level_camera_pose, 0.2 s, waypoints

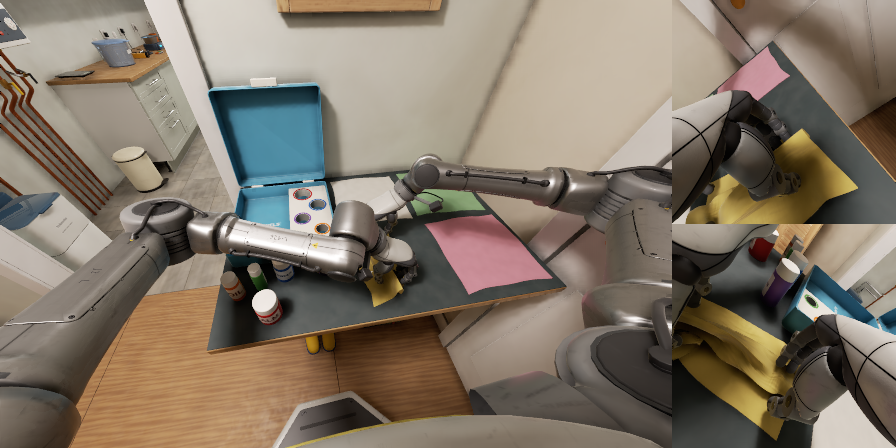R 118 508 444, -2 100 0, -99 -2 -17, 40, tips 14 22 134, 25 78 135, 7 79 135, -12 80 131. L 142 509 296, 1 100 0, -99 1 -17, 40, tips 14 -22 134, 25 -79 136, 7 -79 136, -12 -79 131. Base. Head -12 46. Camera 535, 0 72 69, 100 0 0
R530627361498600500401498483040t500500500i500500500m500500500r500500500 L536627324501600500401501483040t500500500i500500500m500500500r500500500 B500500500 E500500

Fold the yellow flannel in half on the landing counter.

L536627324501600500401501483041
